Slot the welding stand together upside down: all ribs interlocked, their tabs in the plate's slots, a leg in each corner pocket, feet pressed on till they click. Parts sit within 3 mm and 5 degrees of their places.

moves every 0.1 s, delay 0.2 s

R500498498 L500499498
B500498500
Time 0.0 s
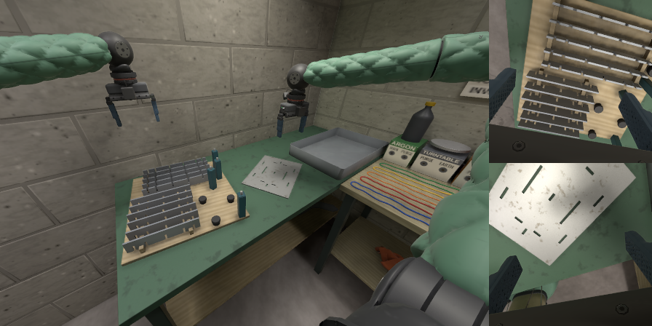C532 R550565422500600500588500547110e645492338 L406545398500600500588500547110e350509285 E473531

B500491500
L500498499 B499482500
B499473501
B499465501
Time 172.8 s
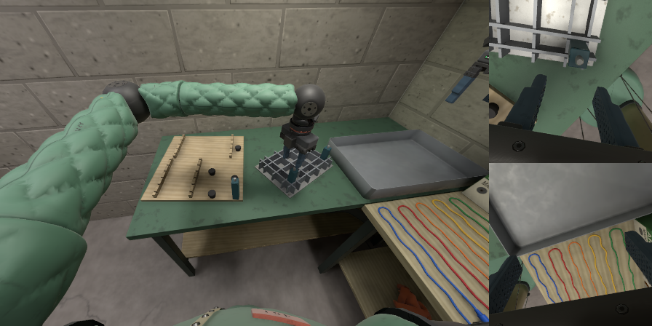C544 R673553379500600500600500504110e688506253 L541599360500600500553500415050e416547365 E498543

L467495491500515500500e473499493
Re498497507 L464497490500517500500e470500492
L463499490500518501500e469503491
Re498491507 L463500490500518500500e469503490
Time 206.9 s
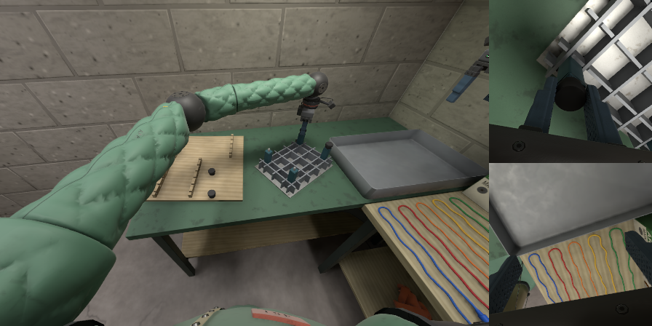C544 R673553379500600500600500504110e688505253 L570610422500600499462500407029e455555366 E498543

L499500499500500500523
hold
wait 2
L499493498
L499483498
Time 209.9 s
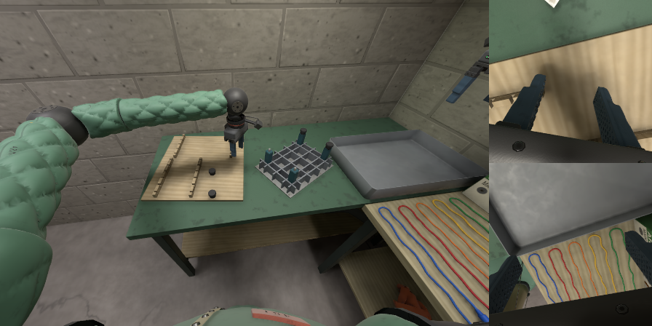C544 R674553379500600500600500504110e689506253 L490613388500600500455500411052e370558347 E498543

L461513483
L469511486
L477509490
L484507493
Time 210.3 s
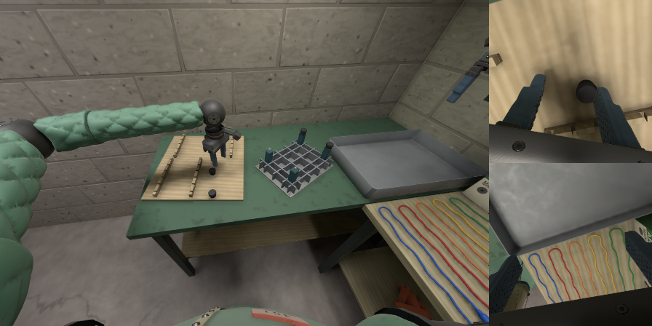C544 R674552380500600500600500504110e689506253 L471620380501600500454500411052e352562333 E498543

L491504496e499500498
hold
L499498499500501500500
hold
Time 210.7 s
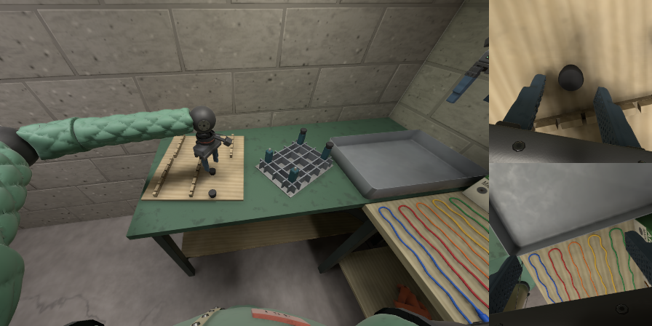C544 R674553380500600500600500504110e689506253 L466623378500600500454500411052e349562330 E498543

L499499499500500500500
L499502499
L499508499
L499515499
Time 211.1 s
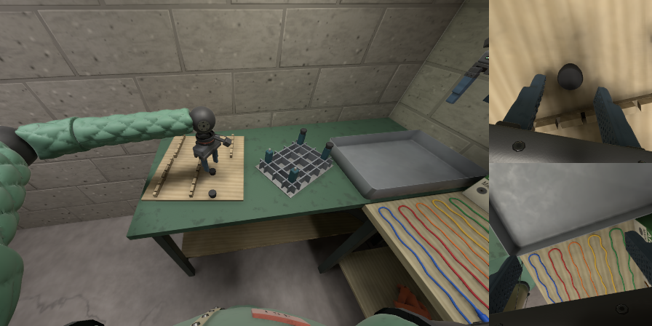C544 R674553380500600500600500504110e689506253 L465623378500600500453500412052e348562330 E498543

L499519499
L499518499
L499515499
L499509499
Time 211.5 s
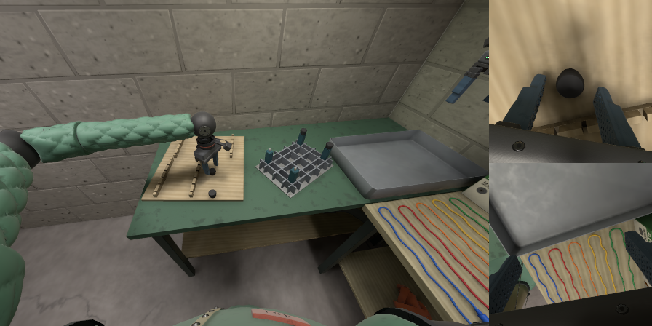C544 R674553380500600500600500504110e689506253 L465629378500600500453500412052e349565330 E498543

hold
hold
hold
L499499499500500500460
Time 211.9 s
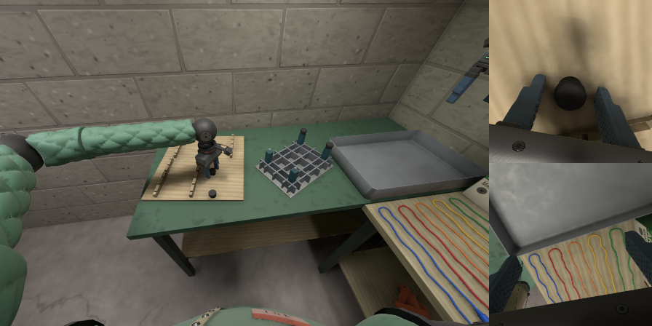C544 R674553380500600500600500504110e689506253 L465633378500600500453500412052e349567329 E498543

L499499499500500500460
L500499499500500500460
L500499499500500500470
hold
hold
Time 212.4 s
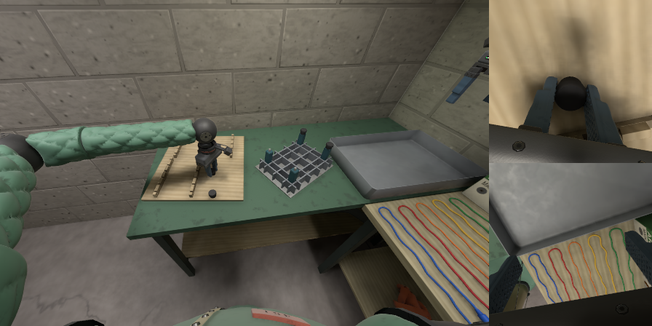C544 R674553380500600500600500504110e689506253 L465633378500600500453500412029e349568329 E498543

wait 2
L500491499
L501483499
L505479498
L510479496500501500500
L516480495e515492514
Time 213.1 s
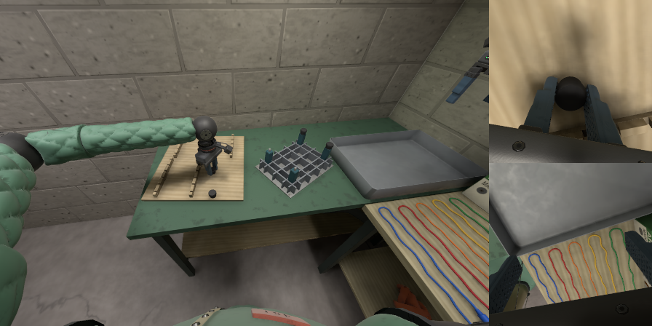C544 R674553380500600500600500504110e689506253 L466629378500600500453500412029e350565330 E498543

L521480495500501500500e519492517
L528479494500502500500e522491520
L532480492
L538480491500502500500
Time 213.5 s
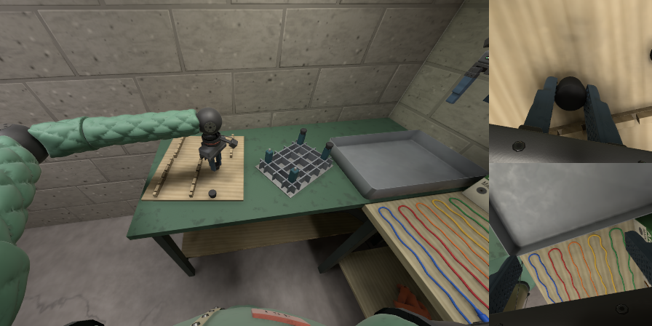C544 R674553380500600500600500504110e689506253 L472622376500600500452500412029e353562334 E498543

L543481490500503499500
L547482489500503499500
L548483488500503500500
L550484488500503500500e549492527
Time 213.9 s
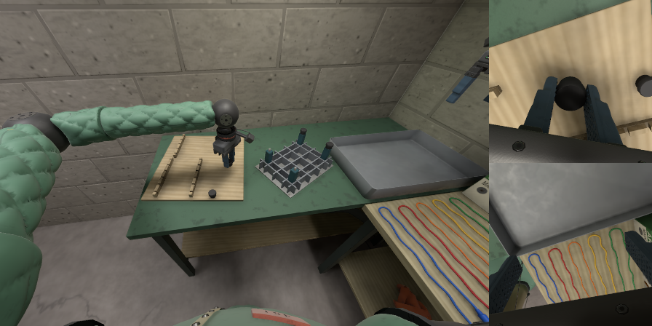C544 R674553380500600500600500504110e689505253 L490613373500600500449500414029e369559346 E498543

L551485488501504499500
L551485489501504499500
L551486488500503500500
L552486488500503500500
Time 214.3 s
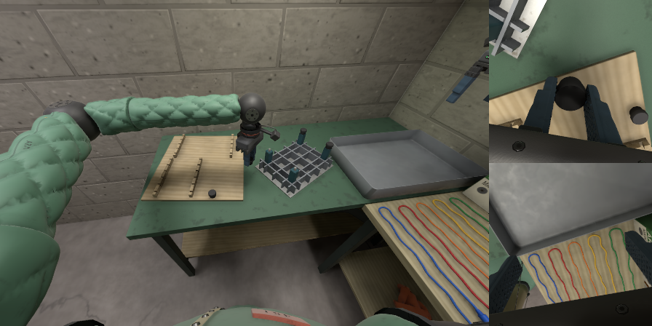C544 R674553380500600500600500504110e689505253 L508608369500600500446500416029e383556354 E498543

L550488488500503499500
L547490489500503499500e550497513
L542492490e547496511
L535495492e540498507
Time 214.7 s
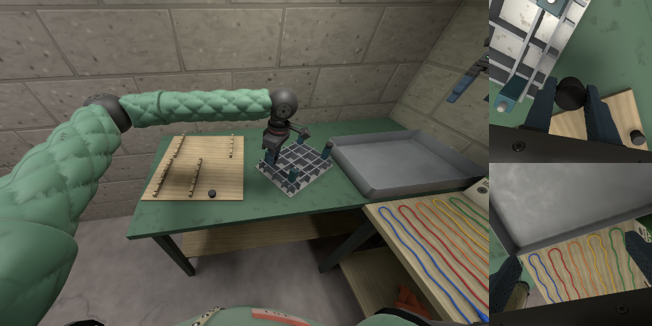C544 R674553380500600500600500504110e688505253 L530603365500600500442500419029e404554362 E498543

L528500492500501500500
L518500495
L509506496
L503502499
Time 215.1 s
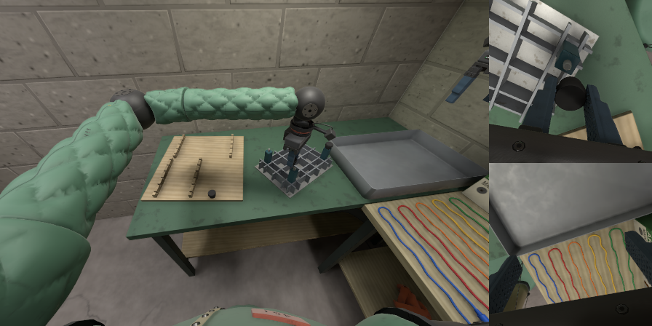C544 R673554379500600500600500504110e688506253 L546603361500600499440499420029e421554365 E498543

hold
hold
L499503499
L499507499
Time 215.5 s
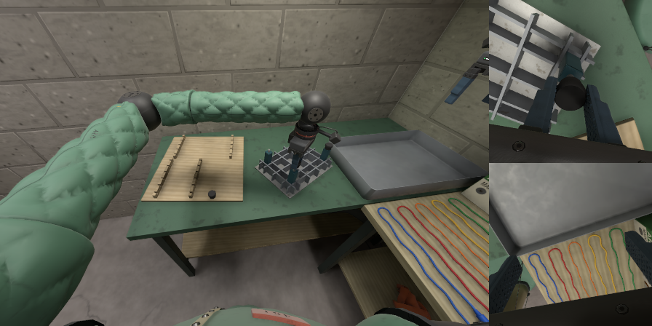C544 R673554379500600500600500504110e688506253 L548604361500600499440499420029e422555365 E498543

L499509499
L499508499
L499508499
L499509499
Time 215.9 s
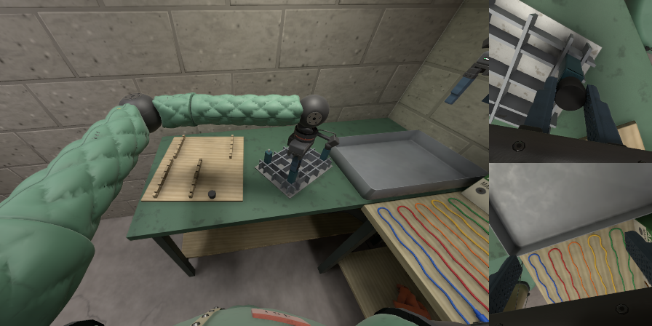C544 R673554379500600500600500504110e688506253 L548607361500600499440499420029e422556365 E498543

L499511499
L499511499
L499513499
L499516499
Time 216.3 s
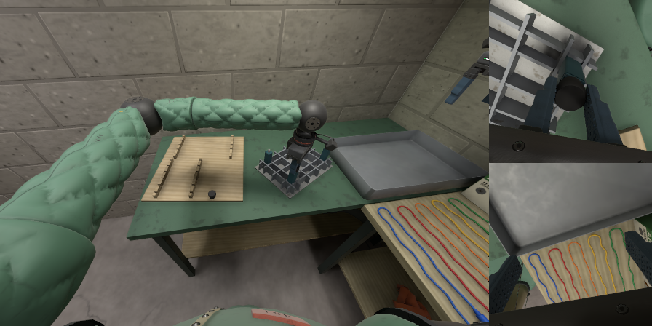C544 R673554380500600500600500504110e688506253 L548611362500600500440500420029e422559365 E498543

hold
hold
L499511499
L499505499
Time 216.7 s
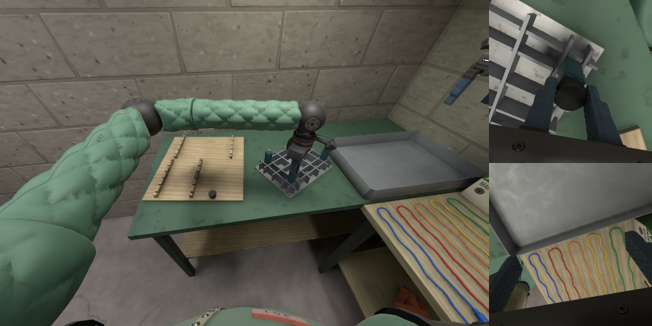C544 R674554380500600500600500504110e689506255 L548611362500600500440500420029e422559366 E498543

L499499499
L499494498
L499492498
hold
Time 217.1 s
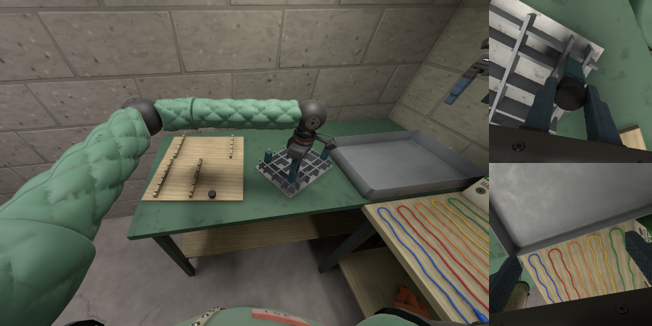C544 R674554380500600500600500504110e688505254 L548610362500600499440499420029e422559365 E498543

hold
hold
hold
L499501499
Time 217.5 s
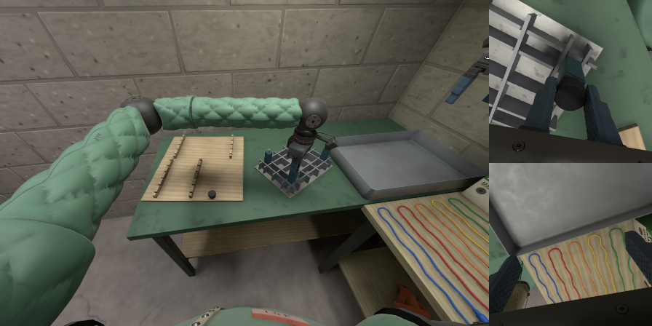C544 R673554379500600500600500504110e688506253 L548609361500600500440499420029e422558365 E498543

L499503499
L499503499
L499501499
L499500499
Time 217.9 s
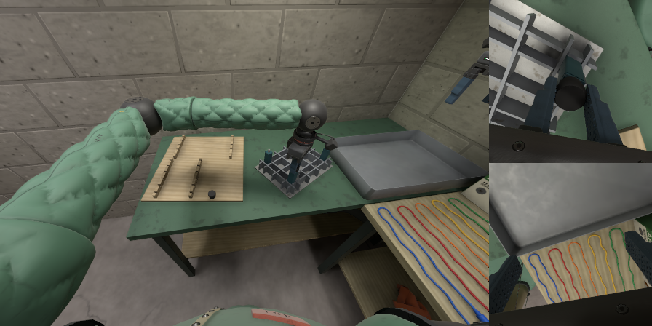C544 R673554379500600500600500504110e688506253 L548610361500600499440499420029e422559365 E498543

hold
hold
L499500499500500499523
hold
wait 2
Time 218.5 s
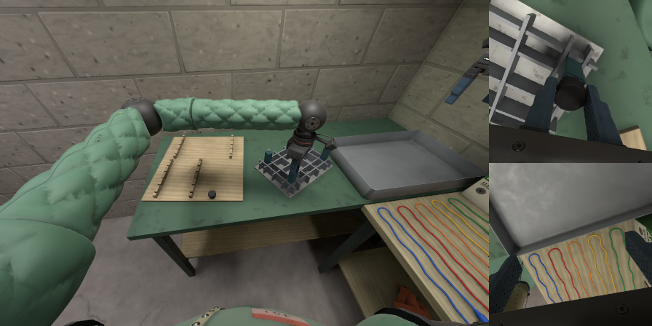C544 R673554380500600500600500504110e688506253 L548611361500600500440500420029e421559365 E498543

hold
hold
L499493499
L499484499
L498478499e504488501
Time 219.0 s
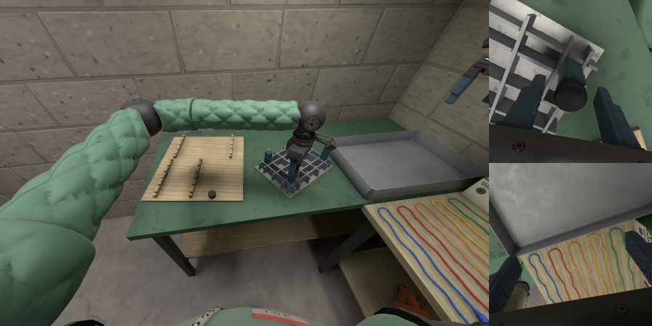C544 R673554379500600500600500504110e688506253 L548611361501600499440500420052e421559365 E498543

L496477498
L490480497
L484485497
L478489496500499500500
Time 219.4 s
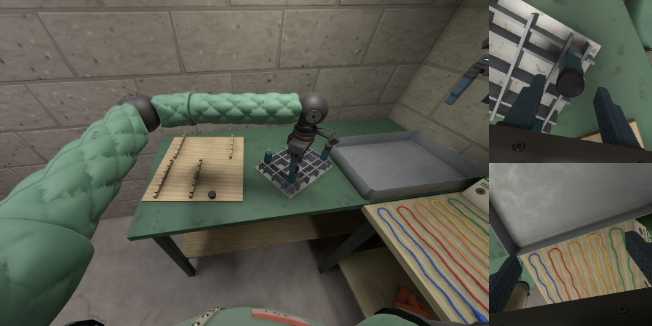C544 R673554379500600500600500504110e688506253 L547605361501600500440500420052e421555365 E498543

L473495495
L467499494500498500500
L463503493500498500500
L458507492500497501500
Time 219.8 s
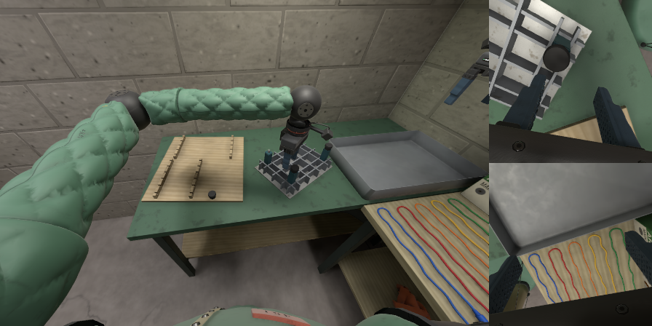C544 R673554379500600500600500504110e688506253 L537601360501600500440500420052e409554363 E498543

L453510492500497501500e460505488
L448514491500496500500
L448515491500496500500
L447516491500496500500
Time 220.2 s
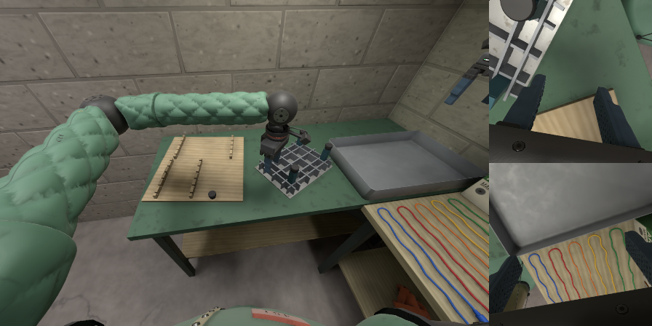C544 R673554380500600500600500504110e688506253 L522603357500600500444500417052e396555359 E498543

L446518490500497501500
L447519490500497501500e452511473
L448518491500496500500e453508470
L450518492
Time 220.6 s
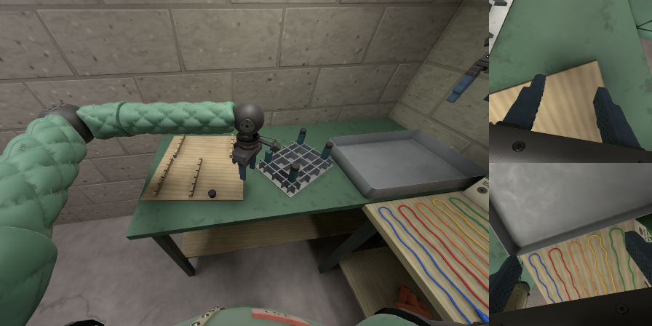C544 R674552380500600500600500504110e689505253 L501609353500600500448500415052e375558350 E498543

L453519492499497500500
L460515493
L468513494500498501500
L476510495
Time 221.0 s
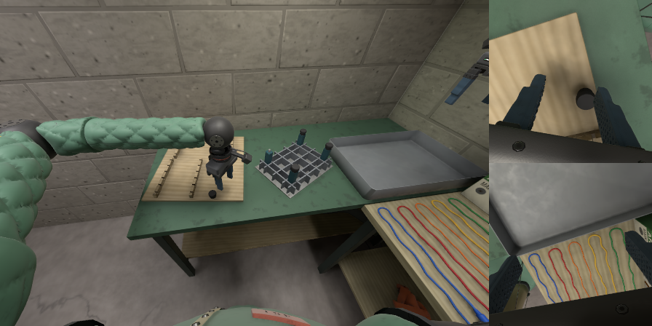C544 R674554380500600500600500504110e689506253 L481618350501600500452500412052e355563336 E498543

L484508497
L491505498
hold
hold
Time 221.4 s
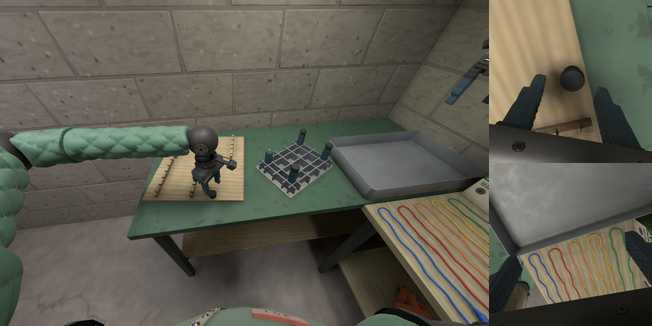C544 R674554380500600500600500504110e689506254 L471623349500600500454500411052e347565328 E498543

hold
L499505499
L499511499
L499517499
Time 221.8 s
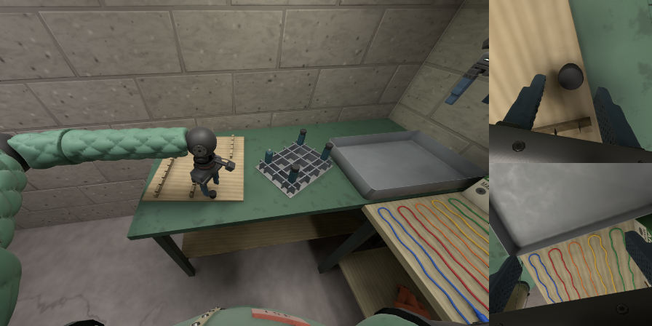C544 R674554380500600500600500504110e689506254 L470624348500600500453500411052e346565327 E498543

L499519499e502508501
L499518499
L499513499
L499507499
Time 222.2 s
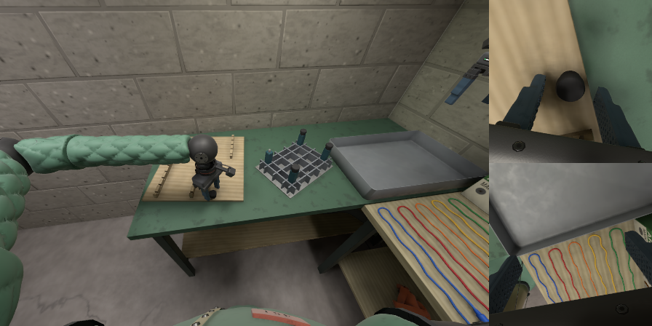C544 R674554380500600500600500504110e689506254 L470631348500600500453500412052e346568327 E498543

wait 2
L499498499
L499498499500500500460
L499499499500500500460
L499499499500500499460
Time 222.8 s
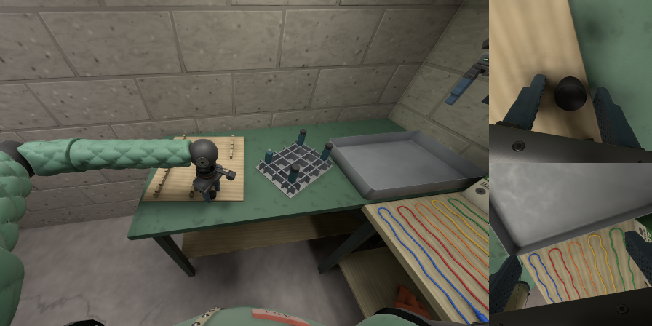C544 R674554380500600500600500504110e689506254 L470634348500600500453500411052e346570326 E498543

L499499499500500499463
hold
hold
hold
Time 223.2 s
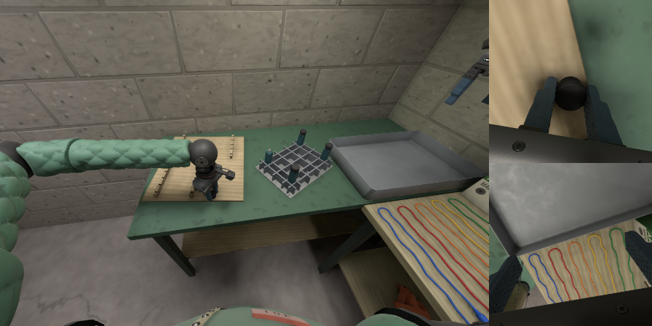C544 R674554380500600500600500504110e689506254 L470634348500600499453500411029e346570326 E498543

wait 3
L500491500
L501483501
L504479502
L507479504
L512479508500499500500
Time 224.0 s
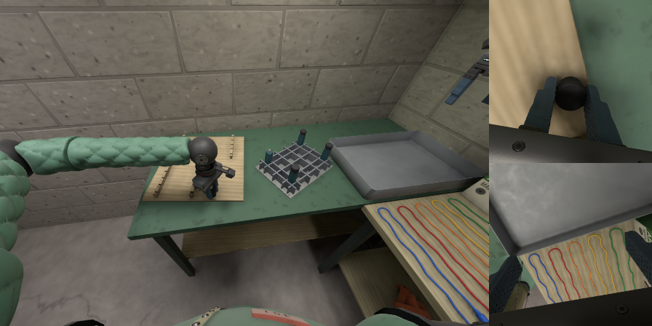C544 R674554380500600500600500504110e689506254 L470631349500600500453500411029e346569326 E498543

L516479511
L520480513
L523480515500499500500
L527480518501498500500
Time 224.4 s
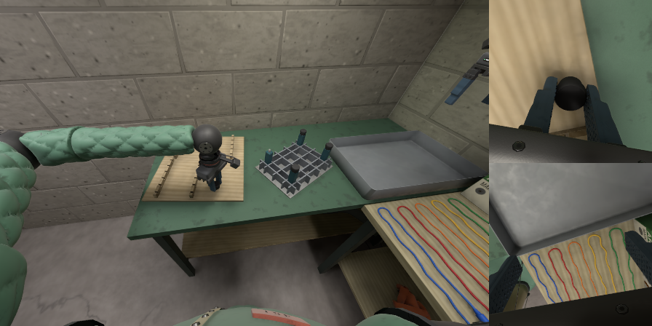C544 R674554380500600500600500504110e689506254 L475623352500600500454500411029e350565331 E498543

L531480521501498500500e535489527
L535481524500498500500
L538481526500498499500
L540483527500498499500
